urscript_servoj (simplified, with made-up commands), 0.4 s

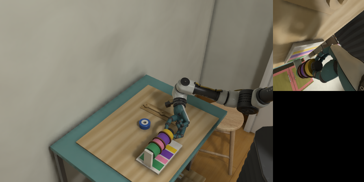R joints 18 30 83 99 -99 156, 469 -200 92, 49 87 0, -69 39 -61, 30, tips 13 23 124, 24 68 125, 6 69 124, -10 41 57, -22 41 51. Torso joints 386. Base. Camera 501 689 1021, 11 -78 -62, -99 -15 2
servoj([0.3130, 0.5254, 1.4438, 1.7206, -1.7212, 2.7305])
rq_move(176)
set_thumb([0.013, 0.023, 0.124])
set_index([0.024, 0.068, 0.125])
set_middle([0.006, 0.069, 0.124])
set_ring([-0.010, 0.041, 0.057])
set_little([-0.022, 0.041, 0.051])
set_torso([0.386])
set_base([0.000, 0.000, 0.0000])

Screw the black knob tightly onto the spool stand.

servoj([0.0221, 0.5396, 1.8910, 1.2795, -1.2531, 2.2401])
rq_move(162)
set_thumb([0.014, 0.021, 0.124])
set_index([0.024, 0.072, 0.125])
set_middle([0.006, 0.071, 0.125])
set_ring([-0.010, 0.041, 0.059])
set_little([-0.021, 0.041, 0.054])
